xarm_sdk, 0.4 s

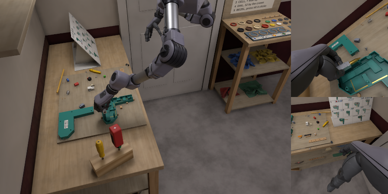R 221 -64 1048, -37 44 -82, 92 6 -39, 96, tips 15 -12 123, 26 105 124, 5 106 125, -16 106 122, -40 102 103. L 279 580 946, 1 0 -100, -80 -60 -1, 13, tips 15 -34 124, 22 -63 125, 5 -61 125, -12 -43 55, -28 -40 51. Base. Camera -291 1306 1846, 29 -67 -68, -93 -37 -4
right.set_servo_cartesian([220.8, -63.8, 1048.1, -154.8, -25.0, 82.3])
right.set_gripper_position(850)
right.move_thumb(15.0, -12.0, 123.1)
right.move_index(25.9, 105.4, 124.4)
right.move_middle(5.0, 106.3, 125.3)
right.move_ring(-16.1, 106.2, 121.7)
right.move_little(-39.7, 102.0, 103.2)
left.set_servo_cartesian([278.6, 579.9, 946.1, -179.4, -0.7, -53.5])
left.set_gripper_position(116)
left.move_thumb(14.9, -33.7, 123.9)
left.move_index(21.9, -62.6, 124.9)
left.move_middle(5.0, -60.9, 125.0)
left.move_ring(-11.8, -42.9, 55.2)
left.move_little(-27.8, -40.4, 51.0)
base.move(0.0, 0.0, 0.0)

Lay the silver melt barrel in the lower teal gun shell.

right.set_servo_cartesian([222.4, -64.2, 1048.5, -154.8, -25.0, 82.4])
left.set_servo_cartesian([280.3, 579.5, 946.5, -179.4, -0.7, -53.5])
left.set_gripper_position(0)
left.move_thumb(16.8, -48.2, 119.0)
left.move_index(20.9, -54.2, 122.2)
left.move_middle(5.0, -53.3, 121.8)
left.move_ring(-11.7, -43.0, 55.2)
left.move_little(-27.6, -40.5, 51.0)
base.move(-15.2, 0.1, 0.0)
